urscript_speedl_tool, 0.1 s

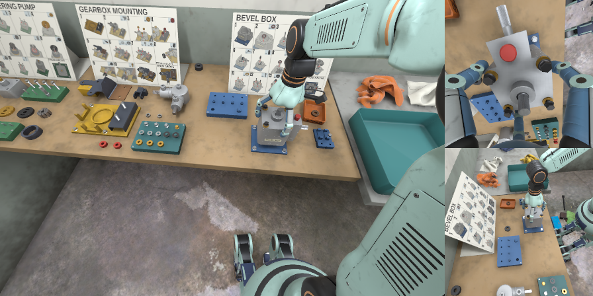R 182 444 393, -1 100 0, -78 0 -63, 109, tips 0 -64 147, 54 31 147, -53 30 147. Camera 560, 0 85 53, 100 0 0

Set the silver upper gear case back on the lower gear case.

speedl(in_tool([0.005, 0.004, -0.099, 0.00, 0.00, 0.00]), a=5)
rq_move(33)
set_thumb([0.000, -0.050, 0.001])
set_index([0.052, 0.028, 0.000])
set_middle([-0.047, 0.029, 0.000])
